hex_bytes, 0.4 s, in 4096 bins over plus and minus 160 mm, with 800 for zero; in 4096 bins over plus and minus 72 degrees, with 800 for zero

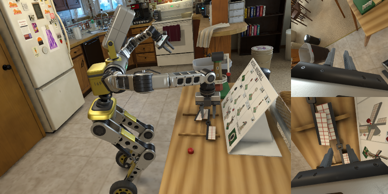R 223 569 869, 1 100 0, 96 0 -28, 42. L 137 389 1551, 65 76 0, -63 53 -56, 28. Base. Camera 624, -7 43 90, 99 16 0

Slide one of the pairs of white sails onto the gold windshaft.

B4D6EC7F879080E8B09EC800800800800800800BF6800800800
